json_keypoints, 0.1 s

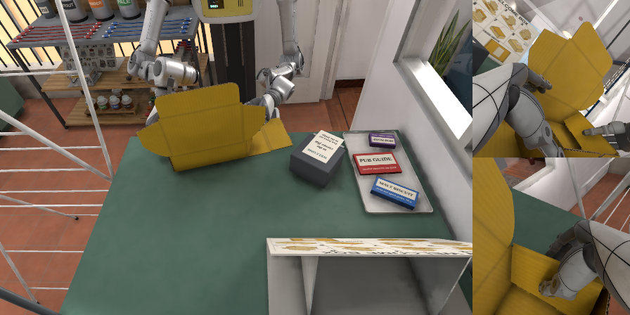R 768 -167 51, 48 44 -76, 40 -88 -25, 41, tips 14 21 134, 25 78 135, 6 79 135, -12 79 131. L 688 47 86, 34 -93 -14, -92 -30 -25, 104, tips 7 24 127, 25 -111 135, 6 -113 135, -12 -127 129. Base. Camera 1401 107 690, -66 -7 -75, -3 100 -7
{"right": {"points": [710.7, -219.3, 142.8, 755.6, -140.0, 59.0, 780.2, -193.7, 43.6], "thumb": [13.7, 21.2, 134.5], "index": [24.9, 77.9, 135.4], "middle": [6.3, 79.0, 134.9], "ring": [-11.6, 78.7, 131.2]}, "left": {"points": [647.0, 158.6, 102.1, 631.2, 28.5, 69.9, 744.9, 65.7, 101.4], "thumb": [7.0, 24.4, 127.0], "index": [24.5, -110.6, 135.4], "middle": [6.5, -112.7, 135.3], "ring": [-11.8, -126.6, 128.9]}, "base": [0.0, 0.0, 0.000]}

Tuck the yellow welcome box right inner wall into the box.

{"right": {"points": [712.0, -211.5, 140.0, 760.9, -142.2, 50.6, 781.2, -193.0, 39.7], "thumb": [13.6, 22.9, 134.4], "index": [24.9, 72.8, 135.4], "middle": [6.3, 75.6, 134.9], "ring": [-11.6, 73.8, 131.2]}, "left": {"points": [649.5, 158.8, 95.8, 632.5, 28.4, 65.5, 747.0, 65.5, 93.2], "thumb": [6.8, 24.0, 127.2], "index": [24.6, -112.1, 134.7], "middle": [6.4, -112.3, 135.6], "ring": [-20.5, -123.5, 130.5]}}
